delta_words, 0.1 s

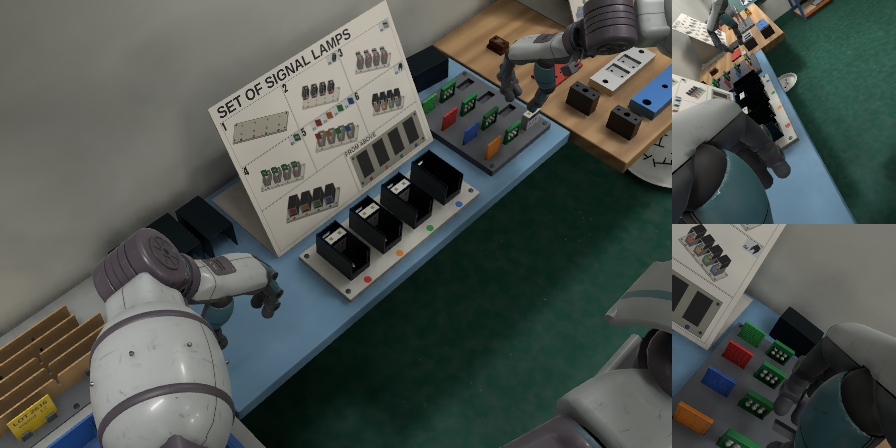R 360 1062 1159, 1 100 -1, -70 1 71, 27, tips 22 35 153, 30 82 154, 6 82 155. L -137 1007 620, 0 100 1, -72 0 -70, 62, tips 21 -16 153, 30 -99 155, 5 -99 155. Base. Camera 1173, 0 78 62, 100 0 0

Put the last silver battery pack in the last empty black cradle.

R right 24 down 15 away 18 tipleft 1 open 1t500500500i500500500m500500500 L down 1 tipaway 0 open 1t500500500i500500500m500500500 B500500500
